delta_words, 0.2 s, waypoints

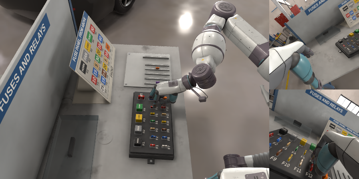R 112 837 593, -34 94 -7, -94 -33 7, 0, tips 30 55 100, 26 62 154, 8 54 93. L 247 616 154, 0 100 0, 100 0 -4, 119, tips 22 14 152, 30 -130 154, 6 -130 154. Camera 905, 1 77 63, 100 -1 0

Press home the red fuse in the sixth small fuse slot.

R left 2 down 14 tipright 1t501500501i501496499m500500500 L left 3 down 1 tipaway 0
